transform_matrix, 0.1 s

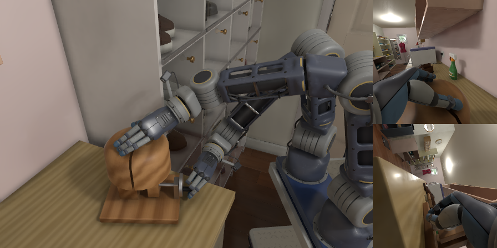R 647 94 25, 61 36 -71, 16 82 55, 0, tips 13 34 103, 14 44 104, 5 36 57, -8 34 52. L 787 73 210, 73 -18 -66, -41 -88 -22, 76, tips 32 3 104, 18 -85 106, 5 -85 105, -5 -93 100. Camera 688 618 618, -5 -82 -57, -100 7 -2
right matrix: -0.776 0.160 0.609 0.647 0.451 0.817 0.360 0.094 -0.440 0.554 -0.707 0.025; gripper: 0.000; thumb: 0.013 0.034 0.103; index: 0.014 0.044 0.104; middle: 0.005 0.036 0.057; ring: -0.008 0.034 0.052
left matrix: 0.539 -0.414 0.733 0.787 -0.436 -0.882 -0.178 0.073 0.721 -0.224 -0.656 0.210; gripper: 0.076; thumb: 0.032 0.003 0.104; index: 0.018 -0.085 0.106; middle: 0.005 -0.085 0.105; ring: -0.005 -0.093 0.100

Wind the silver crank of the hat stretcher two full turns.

right matrix: -0.776 0.160 0.610 0.650 0.451 0.817 0.359 0.108 -0.441 0.553 -0.707 0.028; thumb: 0.012 0.031 0.105; index: 0.013 0.051 0.106; middle: 0.005 0.035 0.062; ring: -0.008 0.034 0.056
left matrix: 0.558 -0.410 0.721 0.790 -0.437 -0.884 -0.165 0.073 0.705 -0.223 -0.673 0.195; gripper: 0.078; thumb: 0.013 0.006 0.105; index: 0.018 -0.086 0.106; middle: 0.003 -0.085 0.105; ring: -0.010 -0.086 0.102
